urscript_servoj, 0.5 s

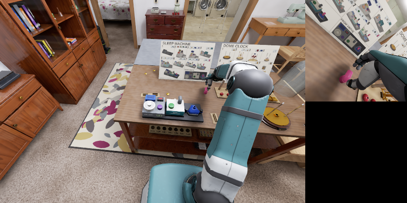R joints 14 38 84 20 -9, 715 -155 64, -1 -9 -100, 99 -13 0, 44, tips 15 17 124, 24 76 125, 6 77 125. Torso joints 485. Base. Head 7 50. Camera 17 182 653, 64 8 -76, 12 -99 0
servoj([0.2472, 0.6694, 1.4691, 0.3493, -0.1508])
rq_move(138)
set_thumb([0.015, 0.017, 0.124])
set_index([0.024, 0.076, 0.125])
set_middle([0.006, 0.077, 0.125])
set_torso([0.485])
set_base([0.000, 0.000, 0.0000])
set_head([0.1176, 0.8653])

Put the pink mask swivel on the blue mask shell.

servoj([0.2463, 0.7084, 1.4924, 0.2860, -0.1847])
rq_move(139)
set_index([0.024, 0.077, 0.125])
set_middle([0.006, 0.076, 0.125])
set_base([0.000, 0.000, -0.0001])
set_head([0.1201, 0.8648])
